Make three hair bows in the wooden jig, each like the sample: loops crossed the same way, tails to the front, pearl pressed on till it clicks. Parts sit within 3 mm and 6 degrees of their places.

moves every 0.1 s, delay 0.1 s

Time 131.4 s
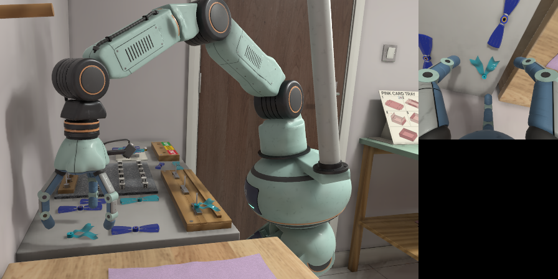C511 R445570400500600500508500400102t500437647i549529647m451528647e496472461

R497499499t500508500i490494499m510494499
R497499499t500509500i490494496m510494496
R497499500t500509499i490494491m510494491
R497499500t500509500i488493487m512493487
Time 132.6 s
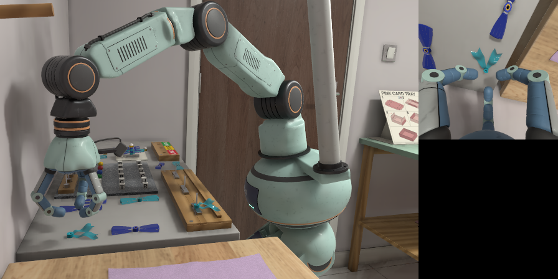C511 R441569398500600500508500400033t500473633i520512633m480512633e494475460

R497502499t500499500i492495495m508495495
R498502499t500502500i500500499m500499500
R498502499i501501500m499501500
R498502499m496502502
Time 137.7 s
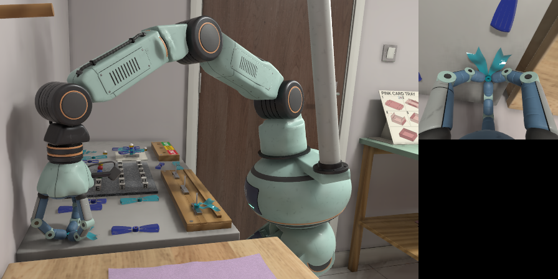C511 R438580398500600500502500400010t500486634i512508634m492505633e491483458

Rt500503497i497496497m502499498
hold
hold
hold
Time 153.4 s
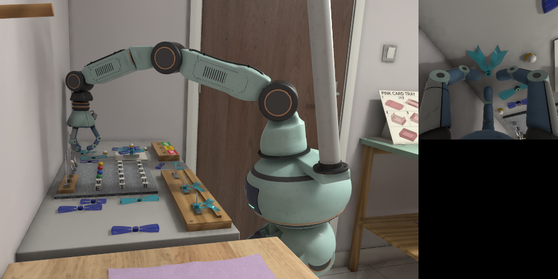C511 R386577554500600500577500436030t500477633i520512633m481511632e467490534

R500510500
R500508500
R500505500
hold
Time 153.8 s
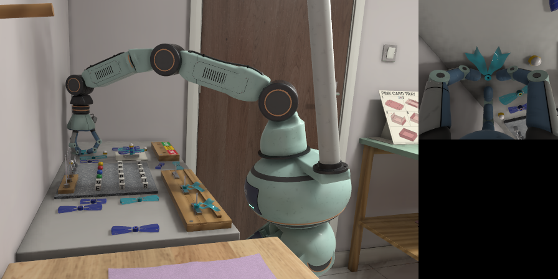C511 R386580554500600500577500436030t500477633i520512633m481511632e466492534

hold
Rt500506500i496497500m504498501
hold
Ri496497500m504498500
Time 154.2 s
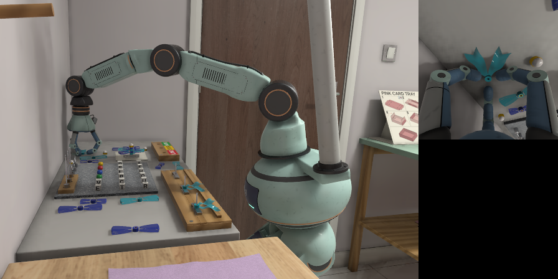C511 R386581554500600500577500436026t500480633i519511633m482511633e466492534

Rt500504500i495497500m505497500
Ri495497500
Rt500504500i495497500m504497500
Rt500504499i495497499m505497499
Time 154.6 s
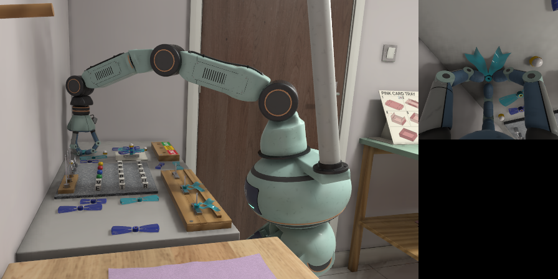C511 R386580554500600500577500436016t500484633i514509633m487508633e466492534

Rt500505499i495496499m505497500
Rt500505499i495496499
Rt500506499i495496499m504497500
Rt500506499i494495499m505497500
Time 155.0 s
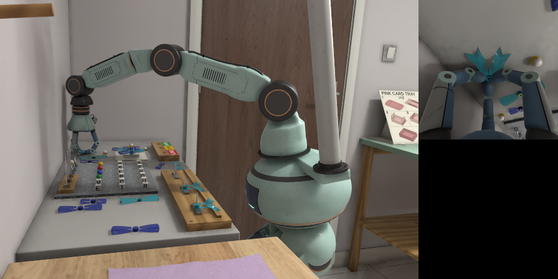C511 R386580554500600500577500436010t500486634i512508634m492505633e466492534

Rt500507498i494495498m502499499
Rt500503498i496496498m500500499
Rt500503497i496497497m502499498
Ri496496496
hold
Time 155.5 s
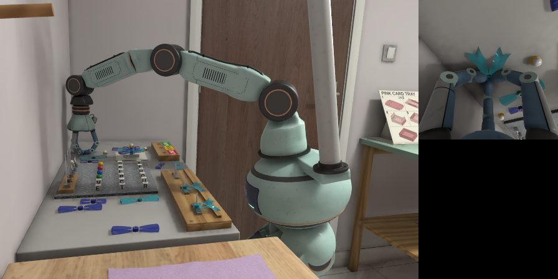C511 R386580554500600500577500436008t500487635i512508635m493504633e466492534

Ri497497497
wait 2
R500499500
R500498500
R500495500
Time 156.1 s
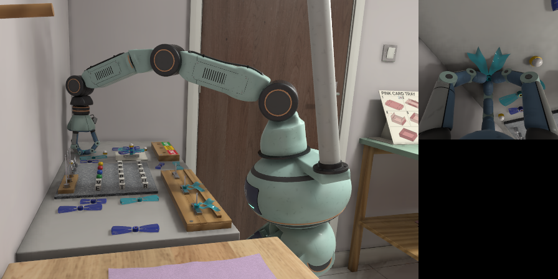C511 R386580554500600500577500436007t500488634i512508634m493504633e466492534

R500490500
R501481499500502500500
R503473498500504500500
R505470496500505500500
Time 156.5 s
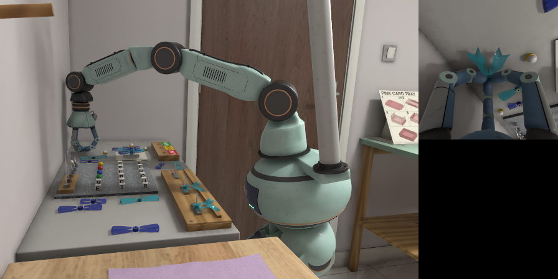C511 R386576554500600500576500435007t500488634i512508634m493504633e467490534

R507472494500505500500
R511476491500505500500
R514482489500505500500
R517487487500506500500
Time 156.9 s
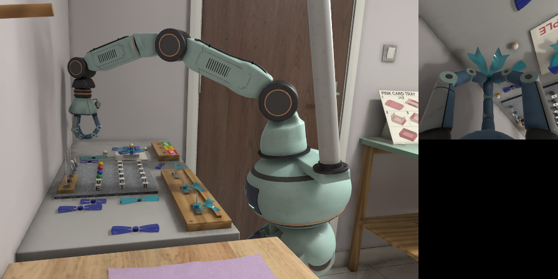C511 R389564551500600500571500430007t500488634i512508634m493504633e471479532

R520492485500507499500
R526496480500509499500
R532499474500511500500
R541500468500514500500
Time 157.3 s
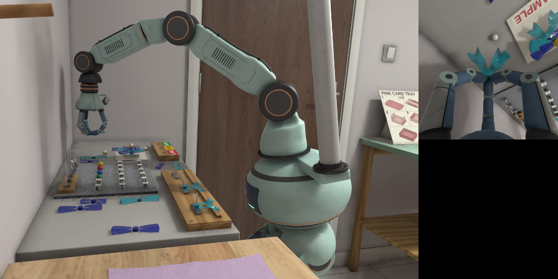C511 R398560545500600500563500423007t500488634i512508634m493504633e478466528

R547500464500517500500
R549500461499518499500
R551500460499519499500
R551501461500520499500
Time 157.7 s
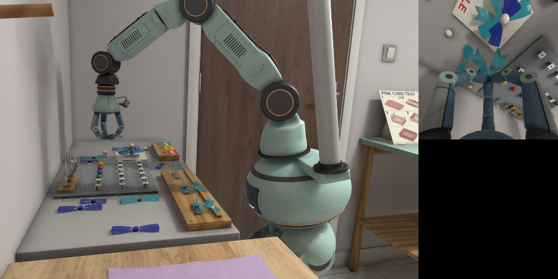C511 R418560530499600500543501410007t500488634i512508634m493504633e491450520

R551500461500520499500
R550500461499520499500
R551500460499520499500
R550501461499518499500
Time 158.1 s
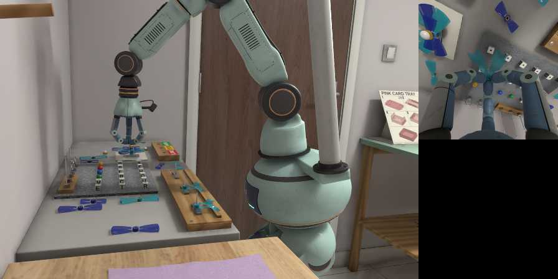C511 R440560514499600501514501401007t500488634i512508634m493504633e506439513

R550501461499517499500
R545500464499514499500
R541500467499512499500
R535501472499509499500
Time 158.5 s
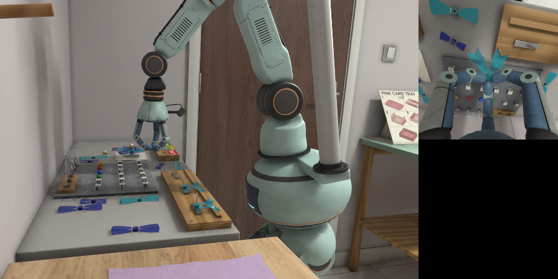C511 R462560498499600501490501401007t500488634i512508634m493504633e519433510

R530503476499507499500
R523505482500505499500
R517507487500503499500
R509507492
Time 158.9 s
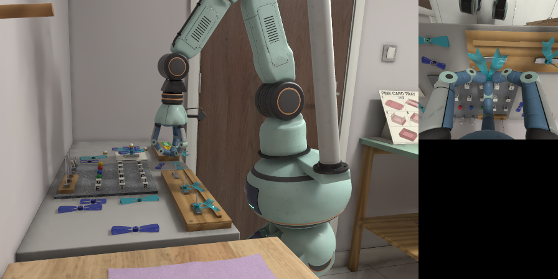C511 R476561488500600501478501402007t500488634i512508634m493504633e526430509

R503506497499501500500
R500504499
R500502500
hold
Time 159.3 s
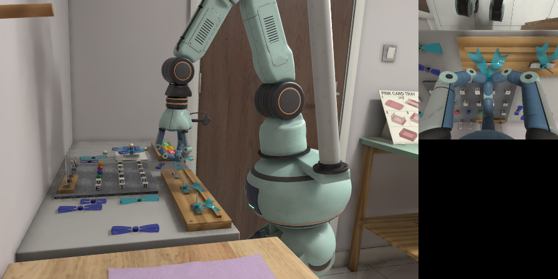C511 R478564486500600500476500403007t500488634i512508634m493504633e525431508

hold
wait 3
R500503500
R500506500
R500507500
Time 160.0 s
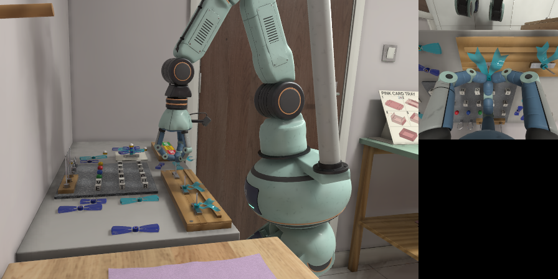C511 R478564486500600500477500403007t500488634i512508634m493504633e524431508

R500507500
R500508500500499500500
R500509500
R500512500
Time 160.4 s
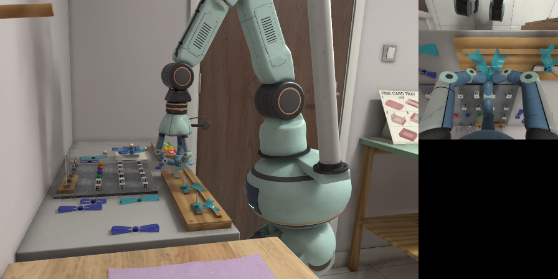C511 R478568486500600500477500403007t500488634i512508634m493504633e521432507

R500514500
R500512500
R499508500
hold
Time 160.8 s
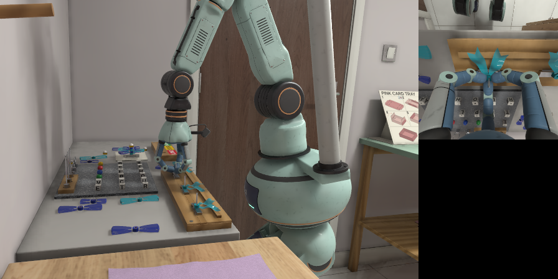C511 R478573486500600500477500403007t500488634i512508634m493504633e517434505

hold
hold
hold
Rt500501499i498499499m501499499
Rt500499500i499500500m501500500
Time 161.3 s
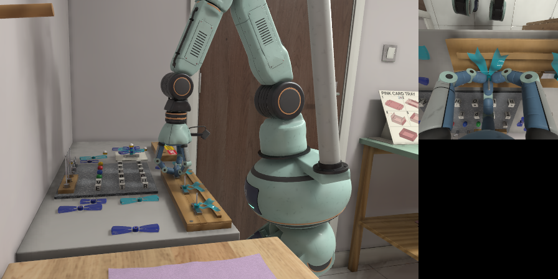C511 R478574486500600500477500403007t500488634i512508634m493504633e516435505

Rt500498500i502501500m498501500
Rt500496500i504502500m496502500
Rt500490499i510505499m487508499
Rm488507500
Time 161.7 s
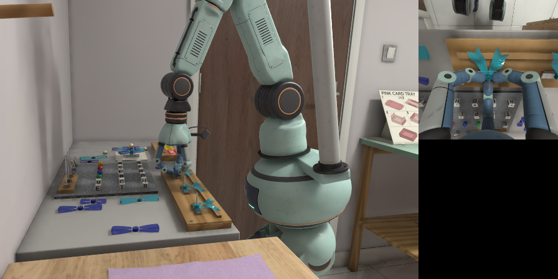C511 R478574486500600500477500403010t500486634i513509634m492504633e516435505

Ri505502499
hold
hold
hold
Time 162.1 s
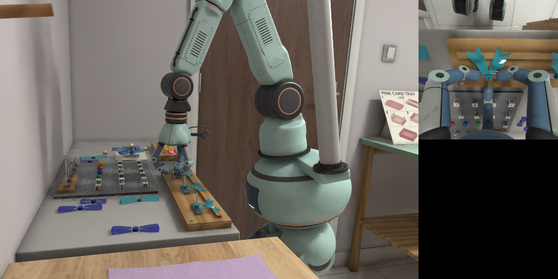C511 R478574486500600500477500403031t500476633i521512633m480511633e516435505

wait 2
R500495500t500501500
R501488500t500499500i501500500m498501500
R501481500
R500477499
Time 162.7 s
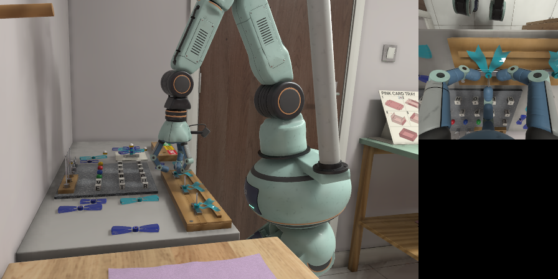C511 R478571486500600500477500403031t500477633i521512633m480511633e518434506

R499480494t500499500
R498486486500499499500
R495491471500497500500
R493495458500495500500
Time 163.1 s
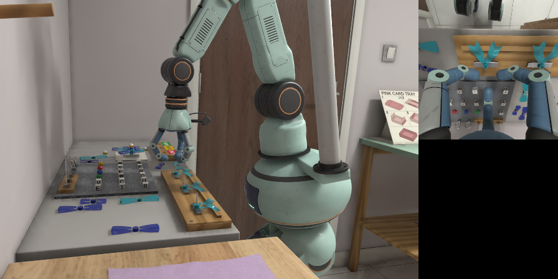C511 R478563483500600500478500402034t500475633i521512633m478512633e524431508

R492498447500493500500
R490500440500491500500
R490501437499490500500
R490501435499489499500
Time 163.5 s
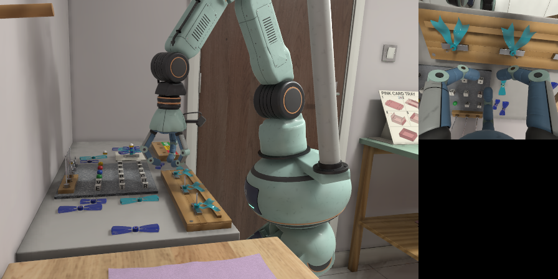C511 R475562462500600501488501401034t500475633i521512633m478512633e519434500

R490500437499489500500
R491500439499489500500
R491500444499490500500
R492501450499491500500
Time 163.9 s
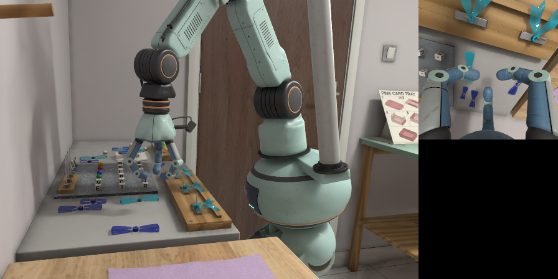C511 R472562434500600501504501400034t500475633i521512633m478512633e512442485

R493502458499493500500
R494503465499494500500
R495506471499495500500
R496511476499496500500
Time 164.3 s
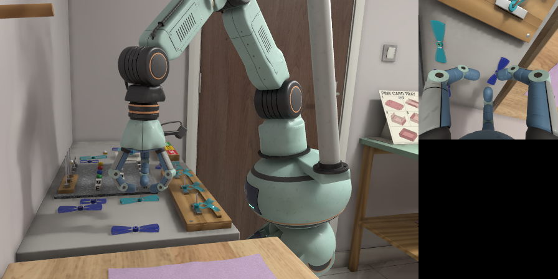C511 R469562415500600501515501401034t500475633i521512633m478512633e508449474

R497518482499497501500
R498522487500497501500
R499523492
R499522496500498500500
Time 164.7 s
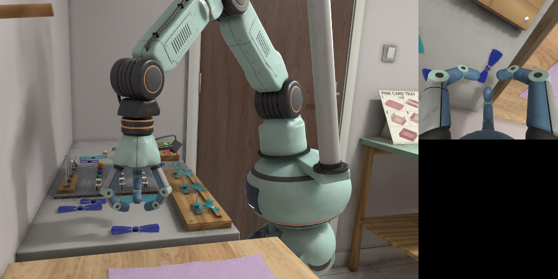C511 R468569407500600501521501402034t500475633i521512633m478512633e506456467

R499515498
R500510499
hold
hold
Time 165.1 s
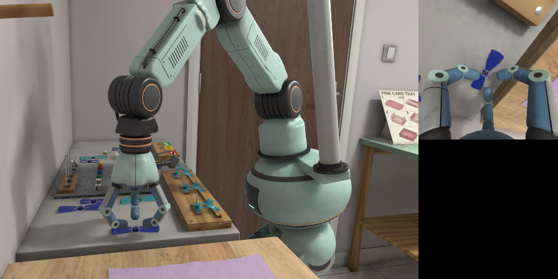C511 R468577406500600501522501403034t500475633i521512633m478512633e504460464

hold
hold
R500501500
hold
hold
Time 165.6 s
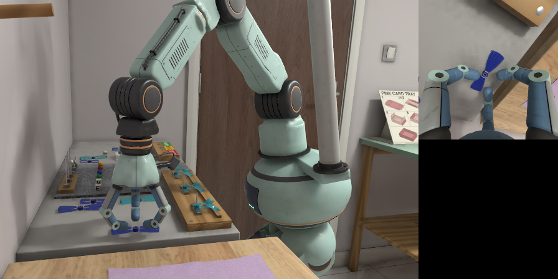C511 R468577406500600501522501403034t500475633i521512633m478512633e504460464

hold
R500504500
R500509500
R500510500499499500500
R500508500
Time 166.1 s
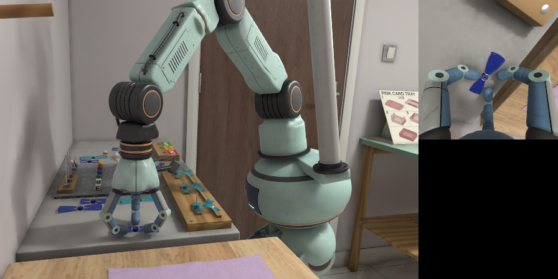C511 R468580406500600501522501403034t500475633i521512633m478512633e503461463

R500504501500500500500
hold
R500502500
Rt500505500i496498500m504498500
hold
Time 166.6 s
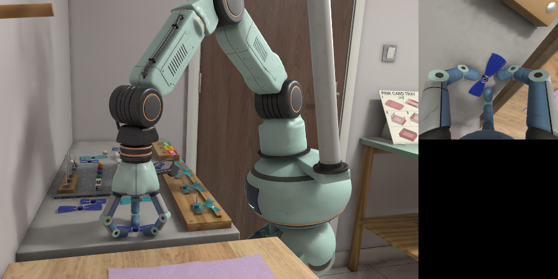C511 R468581406500600500523500403034t500475632i521512632m479512632e503462463

Ri496498500m504498500
Rt500503500i496498500m504498500
Rt500503500i496498500m504498500
Rm504498500
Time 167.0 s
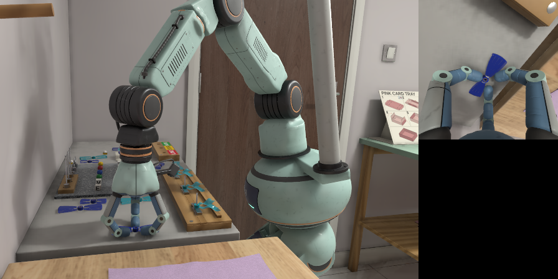C511 R468581406500600500523500403023t500481632i517510632m483510632e503462463

Rt500498500i496498500m504497500
Ri496497500m504497500
Rm504497500
Ri497497501m504498501
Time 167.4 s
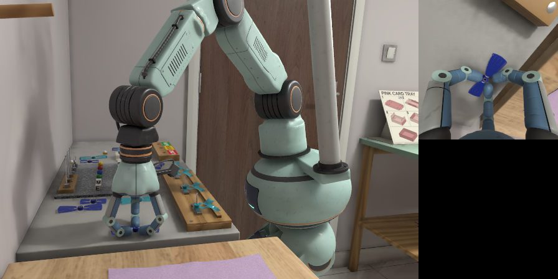C511 R468581406500600500523500403017t500480632i513508632m487507632e503462463

Ri496498501m504498501
Ri496498501m504498501
Ri496498500m504497500
Ri496497500m504497500
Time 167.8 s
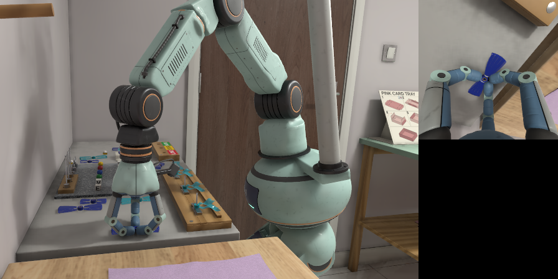C511 R468581406500600500523500403011t500479632i509505633m492505633e503462463

Ri496497500m504497500
Rt500502500i499499499m501499499
hold
Rt500504500i498499499m502499499
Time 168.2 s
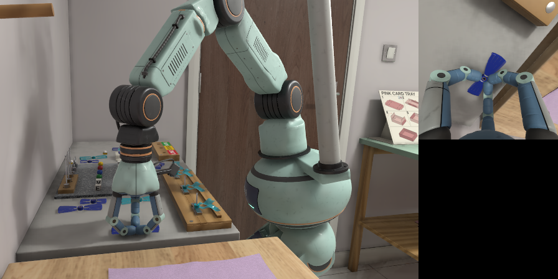C511 R468581406500600500523500403008t500479632i507504633m493503633e503462463

Rm502499499
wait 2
R500501500
R500499500
R500496500
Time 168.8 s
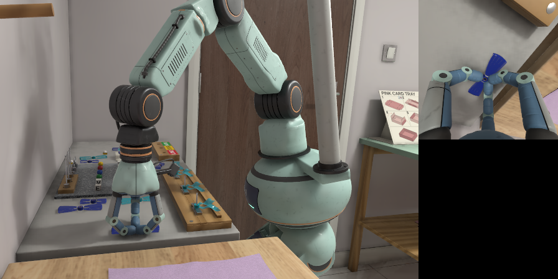C511 R468580406500600500523500403007t500481633i507504633m493504633e503462463

R500491500500502500500
R501482501500507500500
R503474502500512500500
R506471503500516500500
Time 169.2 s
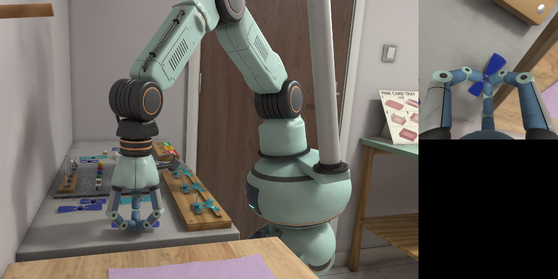C511 R468576406500600500518500402007t500481633i507504633m493504633e504460464

R508471505500520500500
R511476507500521499500
R514481509500520499500
R517487511500521500500
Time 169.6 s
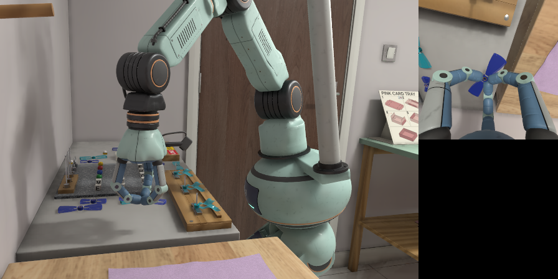C511 R471565408500600500491500400007t500481633i507504633m493504633e509452470

R521492514500523500500
R527496518500527499500
R531499520500530499500
R533501521500529499500
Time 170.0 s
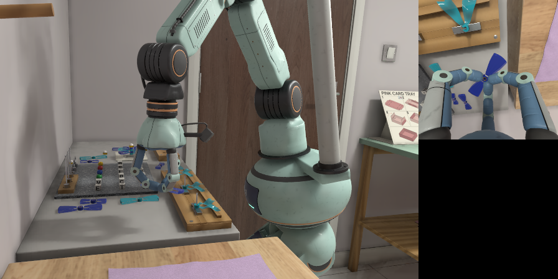C511 R480560414500600500457500410007t500481633i507504633m493504633e514445476

R530502520500524500500
R524505516501517500500
R518507512501512499500
R510507506500506499500
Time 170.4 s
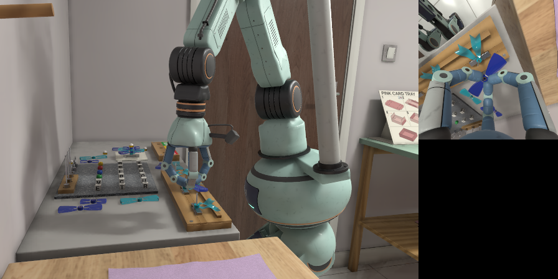C511 R493561423499600500428499431007t500481633i507504633m493504633e519440482

R504506502
R501504501
R500502500
hold
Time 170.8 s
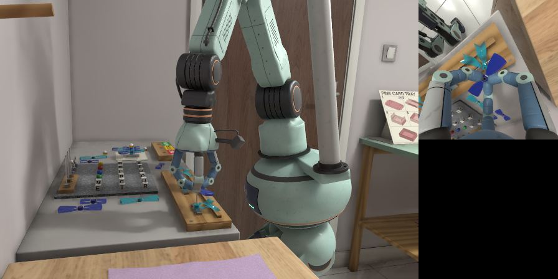C511 R496564425500600500424500435007t500481633i507504633m493504633e520439482

hold
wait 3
R500503501
R500505501
R500506501500499500500
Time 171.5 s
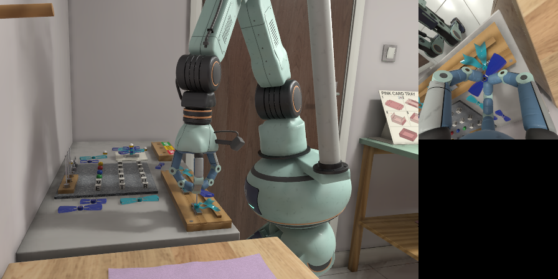C511 R495565425500600500424500435007t500481633i507504633m493504633e519440481

R500507500
R500508500500499500500
R500508500
R500509500
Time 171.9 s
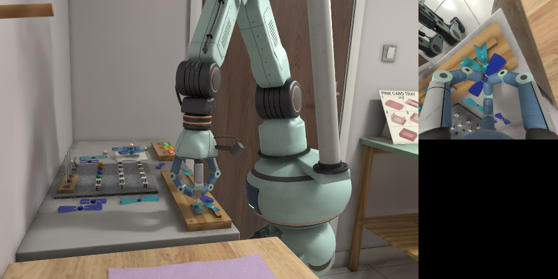C511 R495568425500600500425500434007t500481633i507504633m493504633e518441480

R500510500
R500509500
R500507500
hold
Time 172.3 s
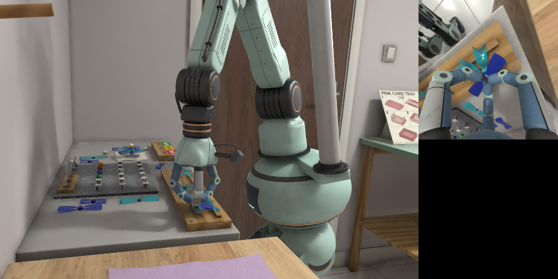C511 R496572425500600500425500434007t500481633i507504633m493504633e517443478

hold
hold
Rt500501499i499499499m501500499
Rt500500499i499500500m501500500
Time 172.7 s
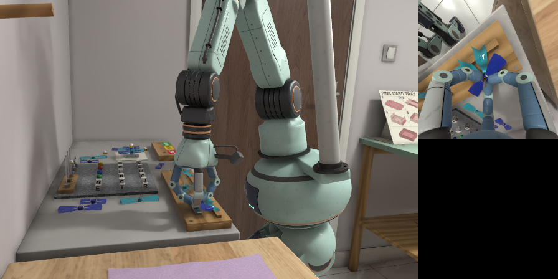C511 R496572425500600500425500434007t500481633i507504633m493504633e517443477

Rt500498500i502501500m498501500
Rt500496500i504502500m496502500
Rt500489501i513507499m487507499
Rt500492500m488507500
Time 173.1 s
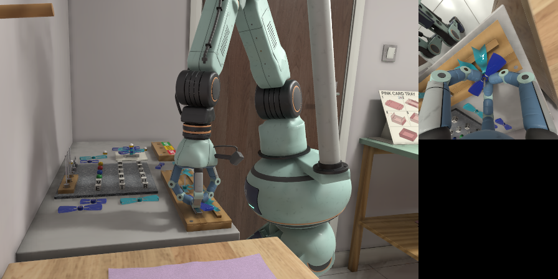C511 R496572425500600500425500434013t500478633i509506633m491505633e517443477

Rt500499499
Rt500505499
hold
hold
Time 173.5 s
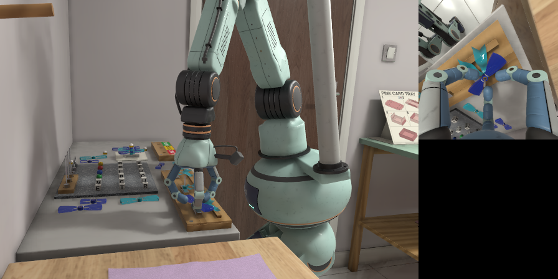C511 R496572425500600500425500434031t500475633i519512632m480511633e517443477

hold
hold
R500495500
R500489500t500498500i502501500m498501500
R500483500
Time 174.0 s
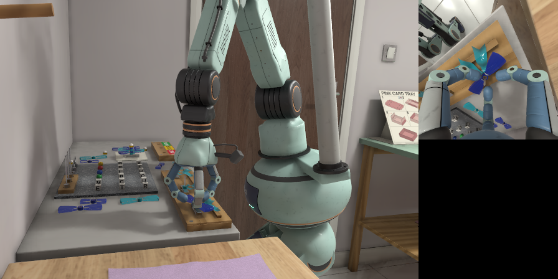C511 R495571425500600500425500434030t500477633i520512632m480511633e517443478

R498480501500501500500
R491482507500507500500
R483488513501516500500
R476493517500527500500
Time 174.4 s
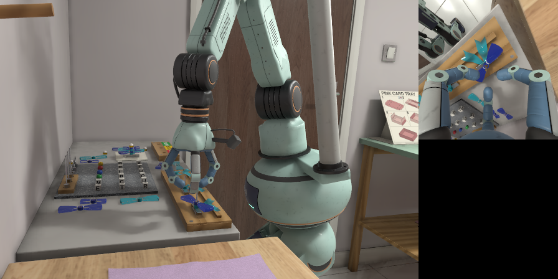C511 R493563427500600500420500440034t500475633i521513633m478512633e519439483

R472497520500536500500
R472499521500540500500
R473500519500541500500
R475500518500541500500
